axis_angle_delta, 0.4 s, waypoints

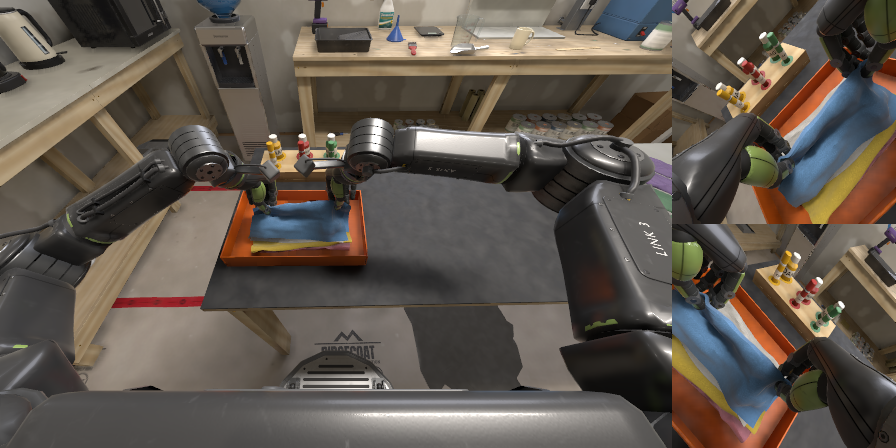R 469 -1 92, -13 2 -99, 94 32 -12, 0, tips 16 44 122, 22 55 125, 4 54 124, -13 50 122, -27 52 110. L 462 167 86, -12 0 -99, -96 24 12, 0, tips 16 -41 123, 22 -55 126, 4 -52 125, -13 -47 122, -28 -49 109. Base. Head 0 52. Camera 98 1 495, 61 0 -79, 0 -100 0

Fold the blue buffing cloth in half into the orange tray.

right position: 1.4 0.0 -2.2; rotation: 0.17 0.96 -0.23 2.2; gripper: 0.0; thumb: 0.2 1.0 -0.4; index: -0.1 -0.9 -0.3; middle: 0.0 -0.2 -0.1; ring: 0.0 0.1 0.0; little: 0.0 0.0 0.0
left position: 1.3 0.0 -2.1; rotation: -0.02 1.00 -0.03 2.0; thumb: 0.1 -1.3 -0.5; index: -0.1 1.1 -0.4; middle: 0.1 0.3 -0.2; ring: 0.0 0.0 0.0; little: 0.0 0.0 0.0
base: 0.0 0.0 0.0
head: 0.1 0.0
